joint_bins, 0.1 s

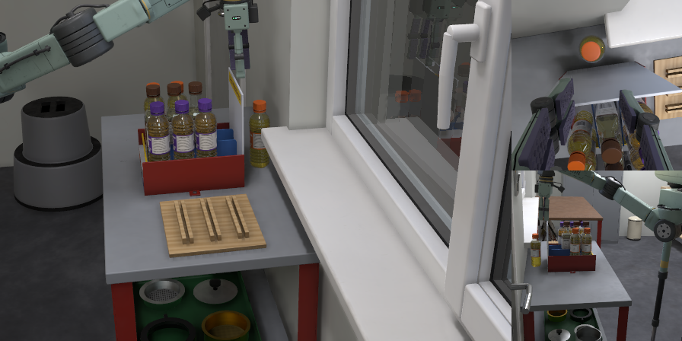R joints 63 115 -78 68 108 -106 34, 754 -247 250, 5 -2 -100, -39 -92 0, 49. Torso joints 612. Base. Camera 61 -1822 816, 38 82 -43, 91 -42 0

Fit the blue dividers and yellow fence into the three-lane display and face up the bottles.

125 124 124 126 126 133 127 105 128 128 128 128
